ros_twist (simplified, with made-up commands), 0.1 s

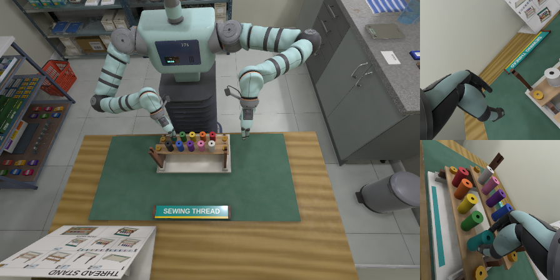R 376 -50 136, 0 0 -100, 82 57 -1, 13, tips 13 20 104, 13 55 105, 6 37 53. L 447 270 267, 0 -1 -100, -100 0 0, 25, tips 12 -13 104, 12 -65 105, 5 -36 62. Base. Camera 830 178 913, -48 -5 -88, -1 100 -5

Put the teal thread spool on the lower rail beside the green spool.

right_twist: {linear: {x: 0.001, y: 0.000, z: -0.025}, angular: {x: 0.00, y: 0.00, z: 0.00}}
right_gripper: {position: 0.000}
right_thumb: {thumb_x: 0.000, thumb_y: 0.000, thumb_z: 0.000}
right_index: {index_x: 0.000, index_y: 0.000, index_z: 0.000}
right_middle: {middle_x: 0.000, middle_y: 0.000, middle_z: 0.000}
left_twist: {linear: {x: 0.000, y: 0.000, z: 0.000}, angular: {x: 0.00, y: 0.00, z: 0.00}}
left_gripper: {position: 0.025}
left_thumb: {thumb_x: 0.000, thumb_y: 0.000, thumb_z: 0.000}
left_index: {index_x: 0.000, index_y: 0.000, index_z: 0.000}
left_middle: {middle_x: 0.000, middle_y: 0.000, middle_z: 0.000}
cmd_vel: {linear: {x: 0.000, y: 0.000}, angular: {z: 0.00}}
